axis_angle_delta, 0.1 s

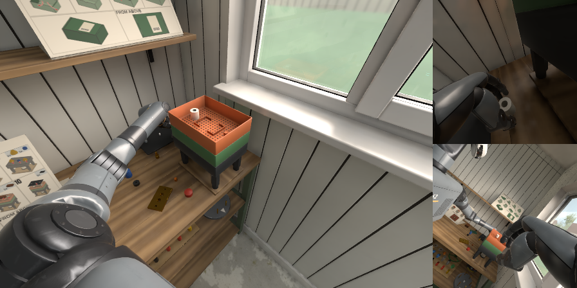R 361 -205 440, 11 57 -82, 14 80 58, 24, tips 16 26 124, 25 67 124, 6 67 125, -13 40 66. L 630 526 29, -3 -23 -97, -99 12 0, 48, tips 17 -14 123, 26 -79 125, 6 -79 125, -13 -40 67. Base. Head 30 42. Camera 123 42 614, 64 37 -67, 50 -87 0

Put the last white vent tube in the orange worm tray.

right gripper: 2.4; thumb: 0.0 -0.1 0.0; index: 0.0 0.1 0.0; middle: 0.0 0.0 0.0; ring: 0.0 0.0 0.0
left position: 0.0 0.0 0.0; gripper: 4.1; thumb: 0.0 -0.5 0.1; index: 0.0 0.5 0.0; middle: 0.0 0.6 0.0; ring: 0.0 0.0 0.0
base: 0.0 0.0 0.0
